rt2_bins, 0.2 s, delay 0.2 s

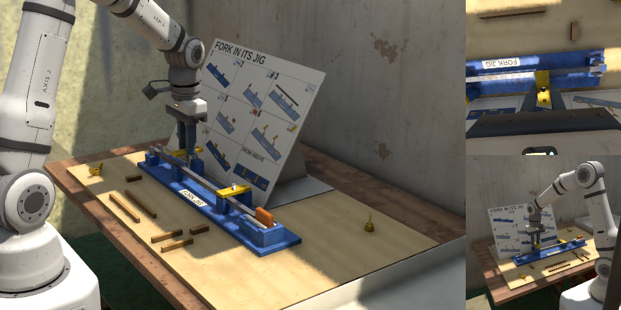R 496 149 98, -1 0 -100, 1 100 0, 24. Base. Camera -189 -1070 632, 51 77 -37, 83 -56 0

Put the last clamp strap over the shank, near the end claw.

0 128 128 121 128 128 128 255 128 128 128
